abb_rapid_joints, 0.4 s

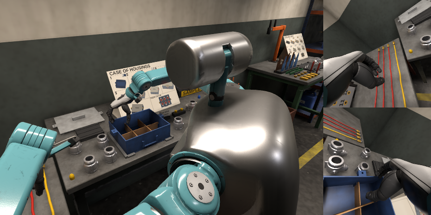R joints 104 50 -91 115 65 -63 53, 539 -153 971, 1 5 -100, 94 34 3, 58, tips 15 10 125, 21 83 126, 4 83 125. L joints 130 74 -105 129 74 -74 57, 472 300 1033, 0 0 -100, -100 0 0, 15, tips 15 -31 124, 21 -62 125, 4 -62 125. Torso joints 247. Base. Camera 15 480 1463, 39 -80 -47, -90 -44 0
T_ROB_R: MoveAbsJ [104.1,49.7,-91.3,114.5,65.1,-62.7,52.5], vmax, fine, tool0;
T_ROB_R: g_MoveTo 58.2;
T_ROB_R: Set_thumb [15.1,10.1,124.6];
T_ROB_R: Set_index [20.9,83.4,125.5];
T_ROB_R: Set_middle [4.1,83.3,125.2];
T_ROB_L: MoveAbsJ [130.0,74.0,-105.1,128.7,74.0,-74.1,57.0], vmax, fine, tool0;
T_ROB_L: g_MoveTo 15.5;
T_ROB_L: Set_thumb [15.3,-31.3,123.9];
T_ROB_L: Set_index [21.2,-61.7,125.0];
T_ROB_L: Set_middle [4.1,-61.8,124.7];
Set_torso [247.4];
Set_base [0.0,0.0,0.0];

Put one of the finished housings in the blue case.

T_ROB_R: MoveAbsJ [105.3,40.2,-91.1,111.6,59.2,-76.7,74.3], vmax, fine, tool0;
T_ROB_R: g_MoveTo 58.8;
T_ROB_R: Set_thumb [15.2,9.9,124.6];
T_ROB_R: Set_index [20.9,83.7,125.5];
T_ROB_R: Set_middle [4.1,84.0,125.2];
T_ROB_L: MoveAbsJ [130.1,74.0,-105.1,128.7,74.1,-74.1,56.9], vmax, fine, tool0;
T_ROB_L: g_MoveTo 15.8;
T_ROB_L: Set_thumb [15.4,-31.1,124.0];
T_ROB_L: Set_index [21.2,-60.9,125.0];
T_ROB_L: Set_middle [4.1,-61.0,124.8];
Set_base [0.1,0.0,0.0];
